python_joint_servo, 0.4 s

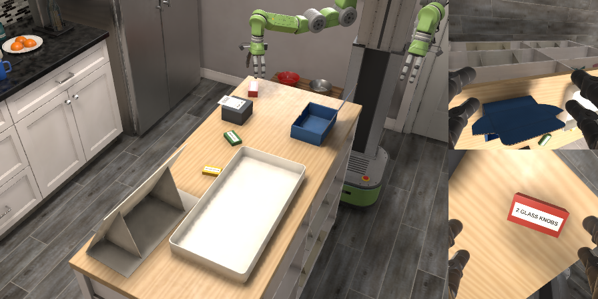R joints 43 -3 78 32 141 128 -127, 464 -503 1017, 13 2 -99, -76 -64 -11, 122, tips 19 -69 147, 18 69 147, -18 69 147, -18 -69 147. L joints 1 -11 90 60 119 154 -65, 560 198 1200, 40 -7 -91, 91 0 41, 96, tips 18 56 147, 18 -56 147, -18 -56 147, -18 56 147. Torso joints 800. Base. Camera 2293 206 2133, -69 -33 -64, -43 90 -1
right.servo_j([0.755, -0.045, 1.360, 0.552, 2.465, 2.229, -2.215])
right.gripper.move(0.122)
right.move_thumb(0.019, -0.069, 0.147)
right.move_index(0.018, 0.069, 0.147)
right.move_middle(-0.018, 0.069, 0.147)
right.move_ring(-0.018, -0.069, 0.147)
left.servo_j([0.021, -0.187, 1.572, 1.050, 2.082, 2.690, -1.129])
left.gripper.move(0.096)
left.move_thumb(0.018, 0.056, 0.147)
left.move_index(0.018, -0.056, 0.147)
left.move_middle(-0.018, -0.056, 0.147)
left.move_ring(-0.018, 0.056, 0.147)
torso.move(0.800)
base.move(0.000, 0.000, 0.000)

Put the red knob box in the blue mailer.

right.servo_j([0.724, 0.048, 1.240, 0.514, 2.338, 2.250, -1.876])
right.move_thumb(0.018, -0.069, 0.147)
left.servo_j([0.022, -0.189, 1.574, 1.050, 2.081, 2.691, -1.131])
left.move_thumb(0.018, 0.057, 0.147)
